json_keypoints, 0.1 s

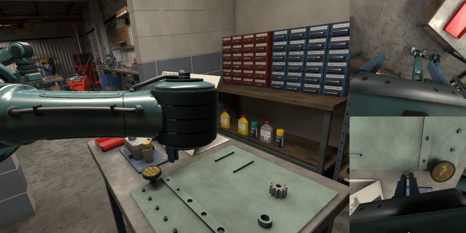R 441 -279 52, 0 1 -100, -99 13 0, 9. L 337 318 213, 0 0 -100, 0 -100 0, 110. Base. Camera 11 -631 376, 75 57 -33, 58 -81 -10
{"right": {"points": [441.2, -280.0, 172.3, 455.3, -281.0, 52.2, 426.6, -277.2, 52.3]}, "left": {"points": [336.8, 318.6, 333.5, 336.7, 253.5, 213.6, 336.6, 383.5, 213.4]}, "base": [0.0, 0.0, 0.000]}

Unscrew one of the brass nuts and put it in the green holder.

{"right": {"points": [441.6, -298.9, 146.3, 450.9, -301.6, 26.2, 432.3, -294.3, 26.3]}, "left": {"points": [336.9, 318.6, 333.5, 336.8, 253.5, 213.6, 336.7, 383.5, 213.5]}}
